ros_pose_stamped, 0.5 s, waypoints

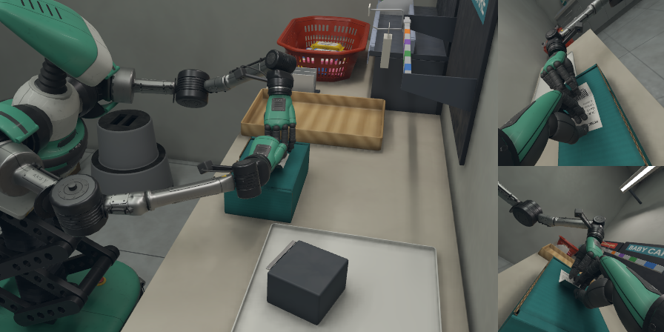R 686 -7 886, 3 66 -75, 4 75 66, 0, tips 15 39 124, 23 51 125, 6 52 125, -10 42 59, -22 40 54. L 685 73 879, 0 0 -100, -17 99 0, 6, tips 14 -36 124, 21 -57 126, 4 -57 125, -12 -58 122, -27 -60 109. Base. Camera 916 -1106 1521, -21 84 -50, 97 24 0
right_pose: {position: {x: 0.6864, y: -0.0066, z: 0.8860}, orientation: {x: 0.026, y: 0.936, z: 0.351, w: 0.007}}
right_gripper: {position: 0.0000}
right_thumb: {thumb_x: 0.0149, thumb_y: 0.0388, thumb_z: 0.1242}
right_index: {index_x: 0.0234, index_y: 0.0509, index_z: 0.1255}
right_middle: {middle_x: 0.0059, middle_y: 0.0517, middle_z: 0.1252}
right_ring: {ring_x: -0.0101, ring_y: 0.0416, ring_z: 0.0587}
right_little: {little_x: -0.0215, little_y: 0.0404, little_z: 0.0537}
left_pose: {position: {x: 0.6846, y: 0.0732, z: 0.8787}, orientation: {x: -0.086, y: 0.996, z: 0.000, w: 0.002}}
left_gripper: {position: 0.0060}
left_thumb: {thumb_x: 0.0139, thumb_y: -0.0361, thumb_z: 0.1245}
left_index: {index_x: 0.0212, index_y: -0.0568, index_z: 0.1256}
left_middle: {middle_x: 0.0042, middle_y: -0.0574, middle_z: 0.1252}
left_ring: {ring_x: -0.0124, ring_y: -0.0576, ring_z: 0.1219}
left_little: {little_x: -0.0274, little_y: -0.0600, little_z: 0.1093}
base: {forward: 0.0000, left: 0.0000, turn_left: 0.000}

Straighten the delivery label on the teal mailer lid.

right_pose: {position: {x: 0.6872, y: -0.0067, z: 0.8857}, orientation: {x: 0.026, y: 0.936, z: 0.351, w: 0.006}}
right_gripper: {position: 0.0028}
right_thumb: {thumb_x: 0.0148, thumb_y: 0.0367, thumb_z: 0.1242}
right_index: {index_x: 0.0236, index_y: 0.0542, index_z: 0.1256}
right_middle: {middle_x: 0.0060, middle_y: 0.0551, middle_z: 0.1254}
right_ring: {ring_x: -0.0104, ring_y: 0.0410, ring_z: 0.0593}
right_little: {little_x: -0.0211, little_y: 0.0404, little_z: 0.0537}
left_pose: {position: {x: 0.6854, y: 0.0734, z: 0.8703}, orientation: {x: -0.086, y: 0.996, z: 0.001, w: -0.001}}
left_gripper: {position: 0.0059}
left_thumb: {thumb_x: 0.0170, thumb_y: -0.0369, thumb_z: 0.1244}
left_index: {index_x: 0.0212, index_y: -0.0571, index_z: 0.1257}
left_middle: {middle_x: 0.0042, middle_y: -0.0569, middle_z: 0.1258}
left_ring: {ring_x: -0.0125, ring_y: -0.0575, ring_z: 0.1219}
left_little: {little_x: -0.0275, little_y: -0.0599, little_z: 0.1093}
